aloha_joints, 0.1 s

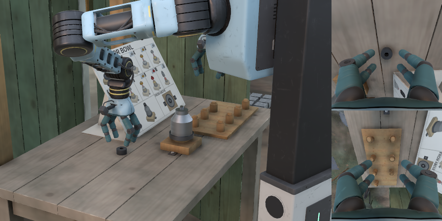R joints 93 50 -105 113 87 -78 38, 431 -176 180, 0 0 -100, 91 41 0, 60, tips 19 -38 131, 19 38 131, -19 38 131, -19 -38 131. L joints 77 47 -111 104 -107 63 82, 418 197 40, -1 0 -100, 94 34 -1, 50, tips 19 33 131, 19 -33 131, -19 -33 131, -19 33 131. Torso joints 806. Base. Camera -805 993 640, 74 -59 -33, -62 -78 0
[1.350, 0.829, -1.944, 1.810, -1.868, 1.096, 1.428, 0.44, 0.019, 0.033, 0.131, 0.019, -0.033, 0.131, -0.019, -0.033, 0.131, -0.019, 0.033, 0.131, 1.625, 0.868, -1.826, 1.964, 1.521, -1.362, 0.672, 0.54, 0.019, -0.038, 0.131, 0.019, 0.038, 0.131, -0.019, 0.038, 0.131, -0.019, -0.038, 0.131, 0.806, 0.000, 0.000, 0.000]

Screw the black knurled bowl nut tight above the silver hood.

[1.340, 0.820, -1.947, 1.796, -1.874, 1.086, 1.428, 0.42, 0.019, 0.030, 0.131, 0.019, -0.030, 0.131, -0.019, -0.030, 0.131, -0.019, 0.030, 0.131, 1.625, 0.868, -1.826, 1.964, 1.521, -1.362, 0.672, 0.54, 0.019, -0.039, 0.131, 0.019, 0.039, 0.131, -0.019, 0.038, 0.131, -0.019, -0.038, 0.131, 0.806, 0.000, 0.000, 0.000]
